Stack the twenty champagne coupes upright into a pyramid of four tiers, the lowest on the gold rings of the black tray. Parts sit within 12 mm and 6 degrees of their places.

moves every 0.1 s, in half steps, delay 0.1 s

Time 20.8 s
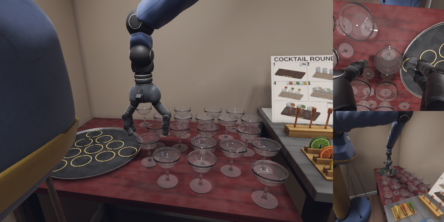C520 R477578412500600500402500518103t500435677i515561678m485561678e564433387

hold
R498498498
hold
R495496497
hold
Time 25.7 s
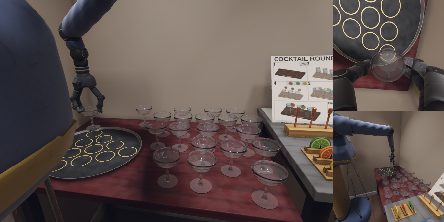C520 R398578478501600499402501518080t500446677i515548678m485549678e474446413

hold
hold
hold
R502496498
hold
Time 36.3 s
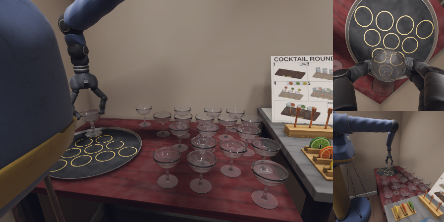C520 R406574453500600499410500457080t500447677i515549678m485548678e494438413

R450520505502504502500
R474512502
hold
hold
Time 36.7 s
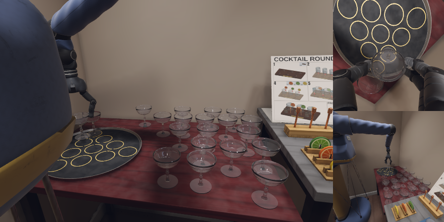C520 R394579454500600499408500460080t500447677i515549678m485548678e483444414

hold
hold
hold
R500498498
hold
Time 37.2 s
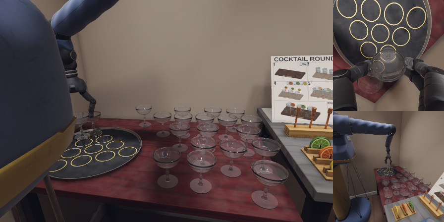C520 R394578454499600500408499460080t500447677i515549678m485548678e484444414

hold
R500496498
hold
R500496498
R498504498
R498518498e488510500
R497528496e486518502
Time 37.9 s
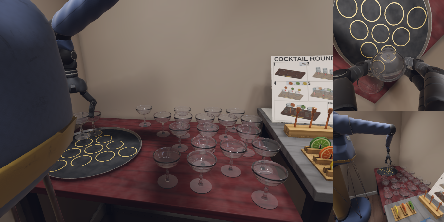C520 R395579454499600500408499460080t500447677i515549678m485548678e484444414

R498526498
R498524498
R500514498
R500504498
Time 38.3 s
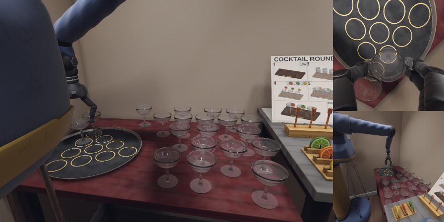C520 R394585454500600500408499460080t500447677i515549678m485548678e482448414

hold
hold
R498498498
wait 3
R500496498
hold
hold
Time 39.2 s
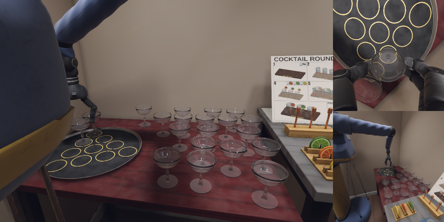C520 R394586454499600500408499460080t500446677i515549678m485548678e482448414

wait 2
R498498498t500505500i500496500m500496500
Rt500499500i500501500m500501500
Rt500498500i500502500m500502500
Rt500497500i500503500m500503500
Rt500497500i500504500m500504500
Rt500492500i500510500m500510500
Ri500511500m500511500
Rm500509500
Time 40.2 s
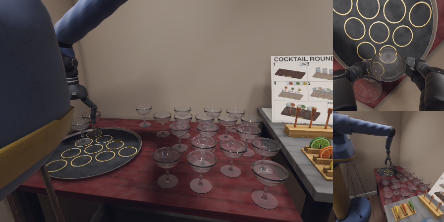C520 R394586454499600500408499460094t500440677i515556678m485556678e482448414

Ri500504500
hold
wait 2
R500484498
R500464498
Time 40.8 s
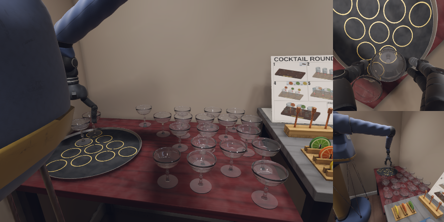C520 R394586454499600500408499460103t500436677i515562678m485562678e482448414

R506440499500496498500
R516424500500488498500
R541434506500484500500
R572458512500482500500e560458496
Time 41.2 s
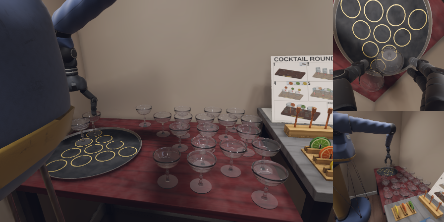C520 R396574454500600500410500456103t500436677i515562678m485562678e485440414

R593482517498482500500e570470494
R599496519498482500500e570482492
R601504518500482500500e569488490
R599504519500480498500
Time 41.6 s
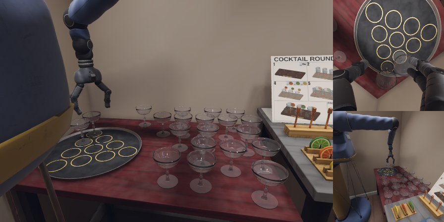C520 R415569458500600500417500444103t500436677i515562678m485562678e500432412

R599500519500480498500
R597504517500482500500
R597504519500482500500e559492486
R599504519500482498500e554488484
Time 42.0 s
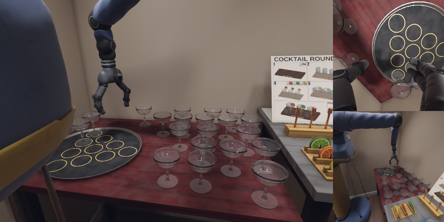C520 R437571462500600500426500432103t500436677i515562678m485562678e516430409

R597502519500482500500e556488482
R597504517500482500500
R599502519500482498500
R599504519500482498500e564522479
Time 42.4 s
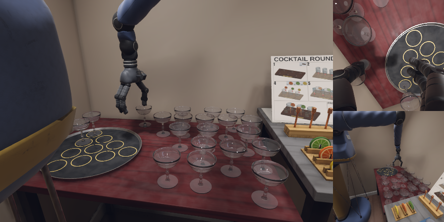C520 R459572467499600500437500423103t500436677i515562678m485562678e528426405

R595506517500482500500e562528479
R593512515500482500500
R575514514502484500500e535522487
R554520509502490498500e531538490
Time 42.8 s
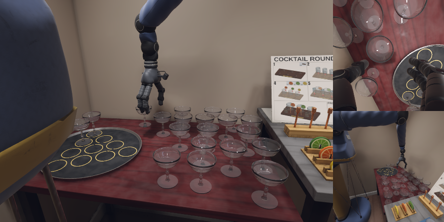C520 R481574471499600499448499414103t500436677i515562678m485562678e541429400

R531516504e518540496
R510506501500498500500
hold
R498496498
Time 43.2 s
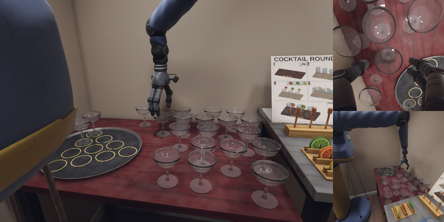C520 R489578472499600500453499412103t500436677i515562678m485562678e546434398

hold
hold
R498518498t500508500i500495500m500495500
R498538498
R496544499t500506500i500495500m500495500
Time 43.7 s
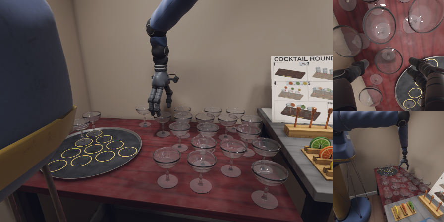C520 R489579472500600500453500412102t500437677i515562678m485562678e546435398

R496532499502500498500t500501500i500495500m500495500
R498516498i500495500m500495500
Ri500495500m500495500
Rt500502500i500495500m500495500
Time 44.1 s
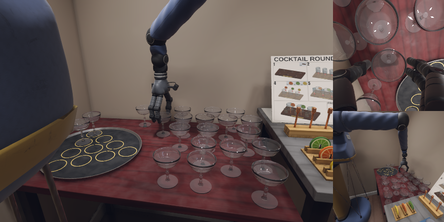C520 R489587472500600500453500412090t500443677i515555678m485555678e545440399

Rt500503500i500495500m500495500
Rt500504500i500495500m500495500
Rt500505500i500495500m500499500
Rt500501500i500499500
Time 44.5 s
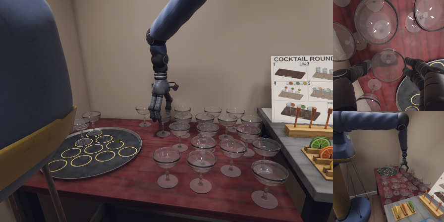C520 R489587472500600500453500412083t500445677i515550678m485550678e545440399

Rt500504500i500497500m500497500
Rt500508500i500494500m500493500
R498494498t500511499i500492499m500491499
R498476498
R496454499t500511499i500491499m500491499
R486430498500494500500
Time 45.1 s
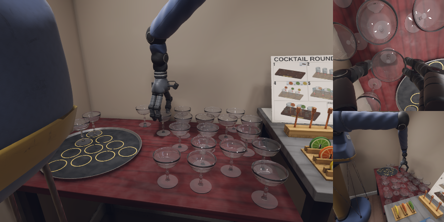C520 R489584472500600500453500412080t500447676i515549678m485549678e545439399

R471422494500488500500e488450502
R444440490500484500500
R417466485498484500500
R401490485498484500500
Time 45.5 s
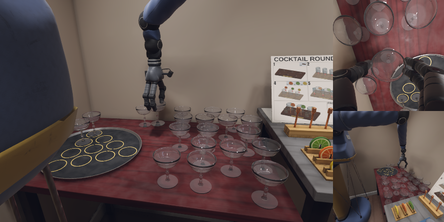C520 R480571471500600501461501408080t500447677i515549678m485549678e544429399

R397500486500484500500
R399504484500484500500e429508528
R401504483500484500500e429506526
R401502483500484500500e429510524
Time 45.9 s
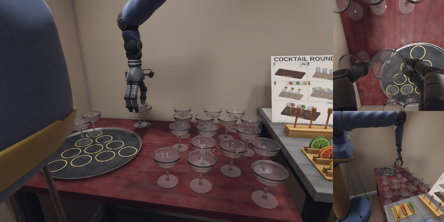C520 R459572468500600500473500404080t500447677i515549678m485549678e531429404

R401502483500484500500e428512522
R399504484500484500500e426514520
R401506483500484500500e424516519
R403510483500484500500e426520516
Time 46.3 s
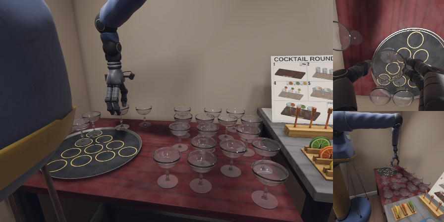C520 R437573465500600500485500401080t500447677i515549678m485549678e515431409

R409512486502484502500e429522514
R428518488502488502500e443524510
R450520491500492500500e450520507
R475512495500496500500e474516504
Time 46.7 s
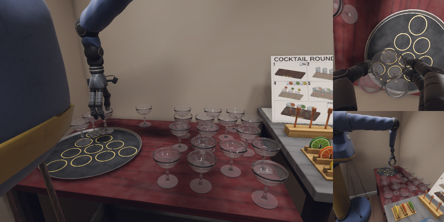C520 R420577462500600500495500400080t500447677i515549678m485549678e500434412

R490500497
hold
hold
R499510496
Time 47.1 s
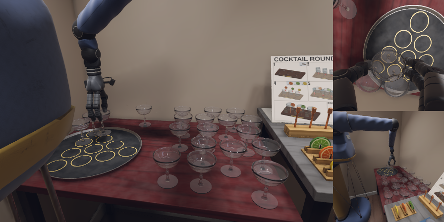C520 R418578462500600500496500400080t500447677i515549678m485549678e497435413

R499524496500500502500
R498528498
R500524500
R498516498
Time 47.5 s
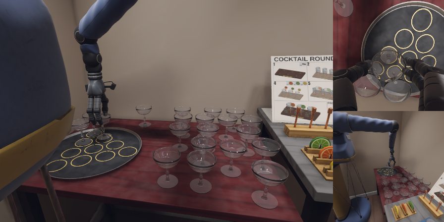C520 R417584462499600500496500400080t500447677i515549678m485549678e497439413

R498508498
R498502498
hold
hold
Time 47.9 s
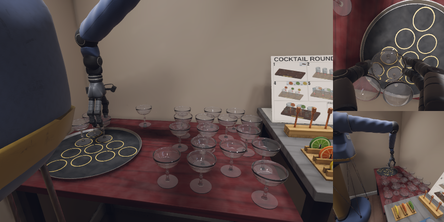C520 R418586462499600500496500400080t500447676i515549678m485549678e497441413

Rt500505500i500496500m500496500
Rt500500501i500500501m500500501
Rt500498500i500502500m500502500
Rt500497500i500503500m500503500
Rt500497500i500504500m500504500
Rt500493500i500509500m500509500
Rt500492500i500511500m500510500
hold
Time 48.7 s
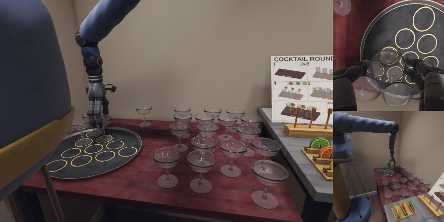C520 R418586462499600500496500400090t500442677i515554678m485554678e497441413

Rt500497500
Rm500502500
hold
hold
R498486498
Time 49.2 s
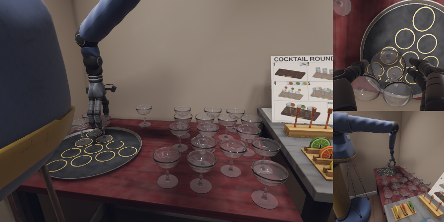C520 R418586462499600500496500400104t500436677i515562678m485562678e497441413

R498464498
R505442495500506500500
R517426492500516498500
R539430487500522498500e543454490
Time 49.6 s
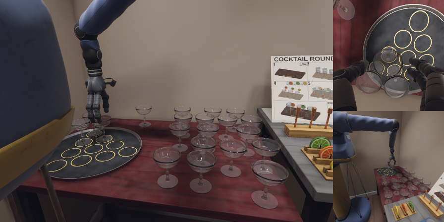C520 R419577461499600500493500400104t500436677i515563678m485562678e499437413

R566448481500524498500e563468487
R586468476498526500500e586482482
R593484475498526500500
R595498473498526500500
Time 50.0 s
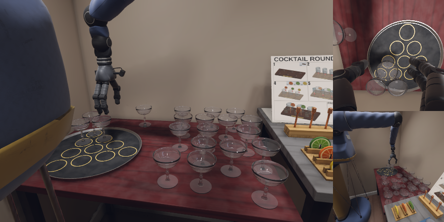C520 R434567457500600501474500404104t500436677i515563678m485562678e514428409

R591504473500526500500
R593508471500526498500
R593508471500526498500e577510471
R593506473498526498500e578506467
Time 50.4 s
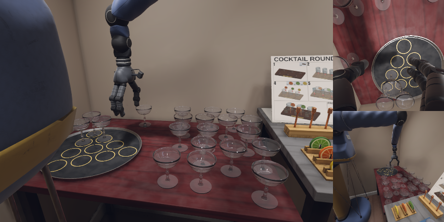C520 R455569451500600501455501411104t500436677i515563678m485562678e534429403

R593506475498526500500e580508463
R593508473500526500500e581508459
R593506473500528500500e577510457
R591508473500526498500e571512458
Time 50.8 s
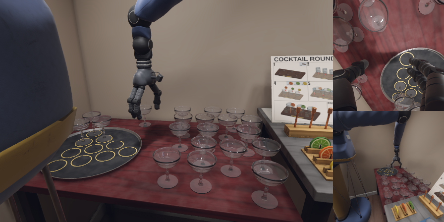C520 R477571446500600501438500422104t500436677i515563678m485562678e553430394

R593510473500526498500e572514454
R591510473500526500500e572512450
R589512476500526500500e566516451
R574516478500522500500e549518461
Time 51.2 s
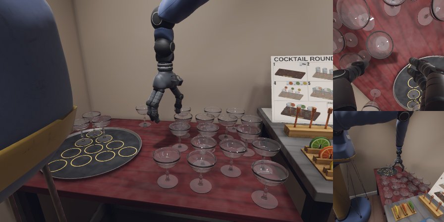C520 R498573440500600501423500436104t500436677i515563678m485562678e569432383

R554522482500516500500
R533520489500510498500
hold
hold
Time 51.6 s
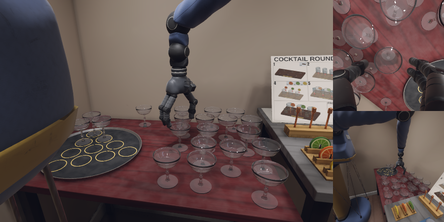C520 R508578437500600500417500445104t500436677i515563678m485562678e578435377

hold
hold
hold
hold
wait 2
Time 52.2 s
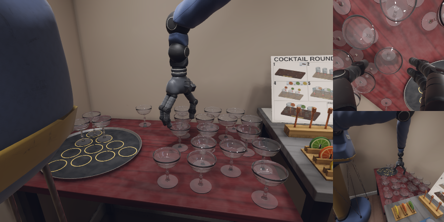C520 R508578437500600500417501445104t500436677i515563678m485562678e578435377

R496518499t500506500i500496500m500496500
R496538499
R498540498i500495500m500496500
R500530498i500495500m500496500
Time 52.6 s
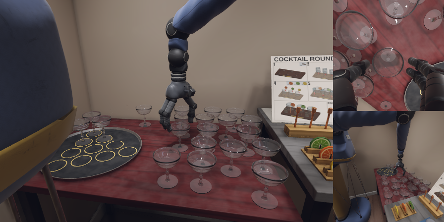C520 R508583437500600500417500444096t500441677i515560678m485559678e577438378

R500516498i500495500m500496500
Rt500496500i500495500m500496500
Ri500495500m500495500
Ri500495500m500495500
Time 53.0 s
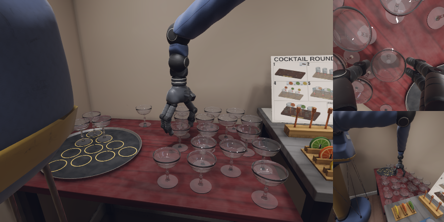C520 R508587437500600500417501444092t500440677i515554678m485555678e577441378

R498498498i500495500m500495500
Ri500495500m500495500
Ri500495500m500495500
Rt500503500i500499500m500499500
Rt500507500i500498500m500498500
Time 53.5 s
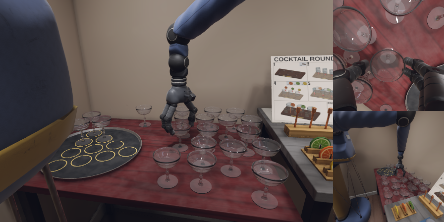C520 R508587437500600500417500444088t500438677i515548678m485549678e577441378

Rt500511499i500496499m500496499
Rt500511499i500494499m500494499
R498494498i500494499m500494499
R496474499t500511499i500490499m500490499e502488498
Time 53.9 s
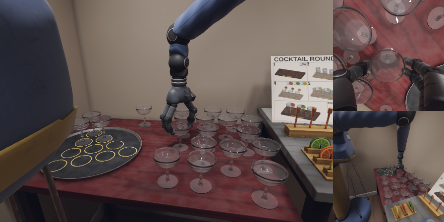C520 R508587437500600500417500444081t500444676i515547678m485548678e577441378

R496452499e503470495
R490430497t500510500e505460493
R478418499498502500500e501460496
R453424498498502500500e483464510
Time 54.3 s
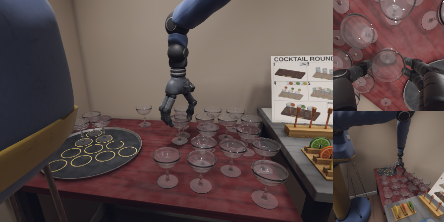C520 R507576437500600501417501445080t500445676i515547678m485548678e578435377

R427436500500502500500e467472525
R411448502500502500500e451476537
R405462499498504500500
R403470499
